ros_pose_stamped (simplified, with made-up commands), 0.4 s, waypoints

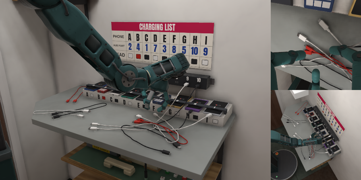R 513 108 68, -22 21 -95, -3 -98 -21, 54, tips 0 -32 138, 37 21 149, -27 15 137. Base. Camera -127 -645 491, 57 76 -33, 79 -61 -3
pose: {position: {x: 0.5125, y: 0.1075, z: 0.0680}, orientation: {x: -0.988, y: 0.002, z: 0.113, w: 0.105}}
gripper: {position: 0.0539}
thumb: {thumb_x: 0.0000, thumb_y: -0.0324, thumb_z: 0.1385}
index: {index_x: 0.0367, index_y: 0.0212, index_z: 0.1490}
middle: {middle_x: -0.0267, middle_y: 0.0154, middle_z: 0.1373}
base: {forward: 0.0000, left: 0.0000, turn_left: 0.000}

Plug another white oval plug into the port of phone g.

pose: {position: {x: 0.5205, y: 0.1029, z: 0.0564}, orientation: {x: -0.970, y: 0.096, z: -0.003, w: 0.225}}
gripper: {position: 0.0324}
thumb: {thumb_x: 0.0000, thumb_y: -0.0275, thumb_z: 0.1366}
index: {index_x: 0.0204, index_y: 0.0116, index_z: 0.1364}
middle: {middle_x: -0.0175, middle_y: 0.0102, middle_z: 0.1366}
